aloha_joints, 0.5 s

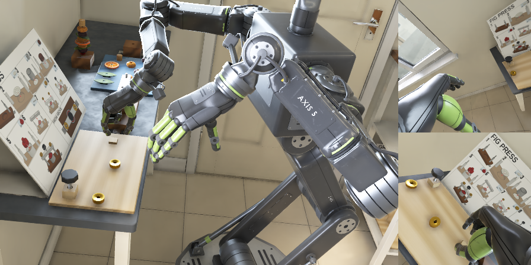R joints 87 28 -97 114 -133 82 -91, 477 -49 83, 1 -2 -100, 100 3 1, 21, tips 15 22 124, 15 71 125, 7 44 73, -10 41 65, -21 39 59. L joints 100 79 -61 116 87 -94 36, 407 359 325, 0 -1 -100, -100 0 0, 96, tips 15 12 123, 21 -106 124, 4 -106 125, -13 -107 122, -28 -104 102. Torso joints 433. Base. Camera 613 987 806, -28 -78 -56, -96 26 13
[1.741, 1.382, -1.057, 2.030, 1.514, -1.645, 0.626, 1.00, 0.015, 0.012, 0.123, 0.021, -0.106, 0.124, 0.004, -0.106, 0.125, -0.013, -0.107, 0.122, -0.028, -0.104, 0.102, 1.527, 0.496, -1.700, 1.983, -2.326, 1.425, -1.586, 0.22, 0.015, 0.022, 0.124, 0.015, 0.071, 0.125, 0.007, 0.044, 0.073, -0.010, 0.041, 0.065, -0.021, 0.039, 0.059, 0.433, 0.000, 0.000, 0.000]

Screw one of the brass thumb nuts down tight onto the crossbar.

[1.743, 1.380, -1.056, 2.033, 1.514, -1.648, 0.630, 1.00, 0.015, 0.012, 0.123, 0.021, -0.106, 0.124, 0.004, -0.106, 0.125, -0.013, -0.107, 0.122, -0.028, -0.104, 0.102, 1.459, 0.302, -1.735, 1.792, -2.389, 1.339, -1.615, 0.26, 0.015, 0.019, 0.124, 0.015, 0.075, 0.126, 0.007, 0.044, 0.074, -0.010, 0.041, 0.066, -0.021, 0.039, 0.060, 0.433, 0.000, 0.000, 0.000]
